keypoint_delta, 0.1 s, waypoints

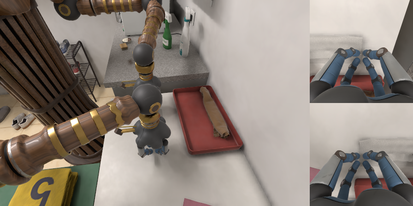R -33 553 263, 0 100 0, 64 0 77, 20, tips 0 -20 178, 20 0 179, 0 20 178, -20 0 179. L -54 553 498, 1 100 0, -77 0 64, 20, tips 0 20 179, 20 0 179, 0 -20 178, -20 0 179. Base. Camera 1419, -4 74 68, 100 5 0

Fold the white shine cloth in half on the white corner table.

R495511499504501503498501496t500500500i500500499m500500500r500500500 L496511501497501502504500496t500500500i500500500m500500500r500500500 B500500500
